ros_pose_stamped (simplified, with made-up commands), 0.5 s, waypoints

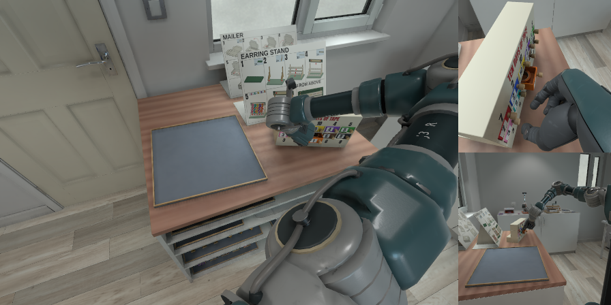R 270 -626 933, 40 -43 -81, -85 -50 -15, 12, tips 15 27 124, 15 66 125, 7 43 74, -10 40 66, -21 39 60. Base. Head -50 48. Camera 102 -67 1421, 43 -51 -74, -77 -64 0
pose: {position: {x: 0.2699, y: -0.6258, z: 0.9328}, orientation: {x: 0.815, y: -0.491, z: 0.297, w: 0.085}}
gripper: {position: 0.0123}
thumb: {thumb_x: 0.0147, thumb_y: 0.0272, thumb_z: 0.1239}
index: {index_x: 0.0154, index_y: 0.0657, index_z: 0.1250}
middle: {middle_x: 0.0065, middle_y: 0.0435, middle_z: 0.0741}
ring: {ring_x: -0.0095, ring_y: 0.0403, ring_z: 0.0663}
little: {little_x: -0.0214, little_y: 0.0392, little_z: 0.0598}
base: {forward: 0.0000, left: 0.0000, turn_left: 0.000}
head: {pan: -0.872, tilt: 0.833}

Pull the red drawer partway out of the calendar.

pose: {position: {x: 0.2789, y: -0.6326, z: 0.9285}, orientation: {x: 0.841, y: -0.419, z: 0.307, w: 0.151}}
gripper: {position: 0.0126}
thumb: {thumb_x: 0.0148, thumb_y: 0.0271, thumb_z: 0.1239}
index: {index_x: 0.0153, index_y: 0.0661, index_z: 0.1250}
middle: {middle_x: 0.0064, middle_y: 0.0433, middle_z: 0.0733}
ring: {ring_x: -0.0096, ring_y: 0.0403, ring_z: 0.0655}
little: {little_x: -0.0207, little_y: 0.0387, little_z: 0.0592}
base: {forward: 0.0001, left: -0.0001, turn_left: 0.000}
